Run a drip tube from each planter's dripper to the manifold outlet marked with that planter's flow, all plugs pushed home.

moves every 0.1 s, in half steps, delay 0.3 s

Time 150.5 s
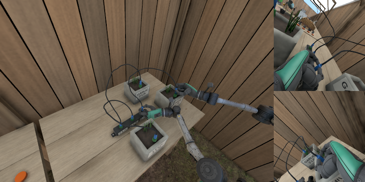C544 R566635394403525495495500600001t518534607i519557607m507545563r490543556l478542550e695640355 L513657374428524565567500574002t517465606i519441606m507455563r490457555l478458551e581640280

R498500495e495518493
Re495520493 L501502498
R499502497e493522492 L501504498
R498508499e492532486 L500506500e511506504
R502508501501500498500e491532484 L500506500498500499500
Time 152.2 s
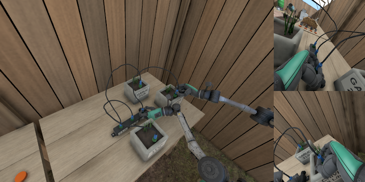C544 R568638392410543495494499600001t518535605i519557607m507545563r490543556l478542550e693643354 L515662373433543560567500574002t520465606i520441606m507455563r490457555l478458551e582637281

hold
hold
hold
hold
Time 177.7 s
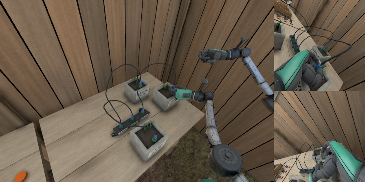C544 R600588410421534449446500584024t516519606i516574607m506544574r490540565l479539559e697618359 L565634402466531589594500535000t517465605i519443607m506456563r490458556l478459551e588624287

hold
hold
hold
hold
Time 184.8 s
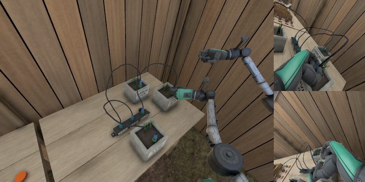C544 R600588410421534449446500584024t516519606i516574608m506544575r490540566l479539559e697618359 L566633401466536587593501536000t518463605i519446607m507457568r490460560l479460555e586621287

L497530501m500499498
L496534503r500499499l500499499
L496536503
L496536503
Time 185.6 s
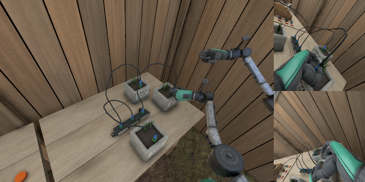C544 R601588410421534449446500584024t516519606i516574608m506544575r490540566l479539559e697619359 L566635401466535587593501536000t520463604i519446607m507456563r490458556l478458551e587623287

hold
L498504499
hold
hold
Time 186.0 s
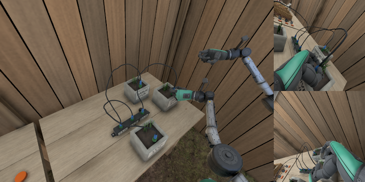C544 R600588410421534449446500584024t516519606i516574608m506544575r490540566l479539559e697619359 L566635401466536587593501536000t519463605i519446607m507455562r490457556l478458551e586623287

hold
L500502500t501485492i503515490
L500500500t500488494i502511493m500501502r500501501l500500501
Lt499498499i500500498m500501506r500501502l501501504
L501498498t498508502i498489500m500501510r500502505l501502506
Lt498511503i498487500m500501509r500502508l501502506
L505496487t498512503i498488501
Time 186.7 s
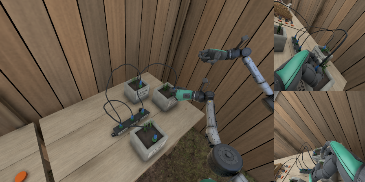C544 R600588410421534449446500584024t516519606i516574608m506544575r490540566l479539559e697618359 L566635401466536587593501536000t519463605i519445607m507456565r490458557l478459553e586622287

L513494468t499505500i499495501r500500505l500501502e460498485
L516490454t500501499i500499500r500500502l500500501e449496476
L519486449
L525478443
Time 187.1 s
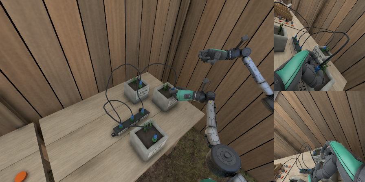C544 R600588410421534449446500584024t516519606i516574608m506544575r490540566l479539559e697619359 L567634398466536587593501536016t517475608i517432608m507457574r490460565l479461559e582622285

L530472437
L529458434e461486476
L525446434e464478478
L520436438e470474479
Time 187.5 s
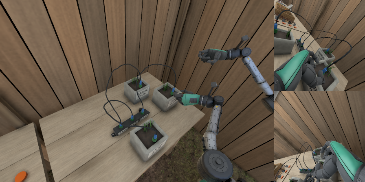C544 R600588410421534449446500584024t516519606i516574608m506544575r490540566l479539559e697618359 L572630385466536587593501536015t517474607i517432608m507457574r490460566l478461559e572622280

L517432445e477472483
L512438457e484474487
L508456468e489482491
L503472481
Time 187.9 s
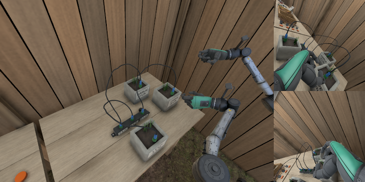C544 R600588410421534449446500584024t516519606i516574608m506544575r490540566l479539559e697618359 L577617372466536587593501536015t517474607i517432608m507457574r490460566l478461559e565617275

hold
hold
hold
hold
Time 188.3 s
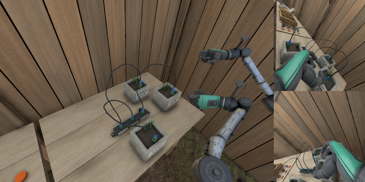C544 R600588410421534449446500584024t516519606i516574608m506544575r490540566l479539559e697619359 L578611367466536587593501536015t517474607i517432608m507457574r490460566l478461559e564614274

hold
hold
hold
hold
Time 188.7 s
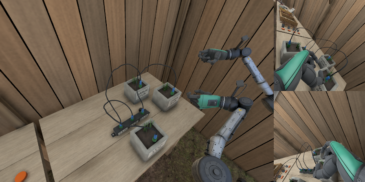C544 R600588410421534449446500584024t516519606i516574608m506544575r490540566l479539559e697619359 L578611367466536587593501536015t517474607i517432608m507457574r490460566l478461559e564614274

hold
hold
hold
hold
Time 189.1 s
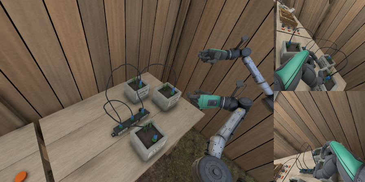C544 R600588410421534449446500584024t516519606i516574608m506544575r490540566l479539559e697619359 L578611367466536587593501536015t517474607i517432608m507457574r490460566l478461559e564614274

done
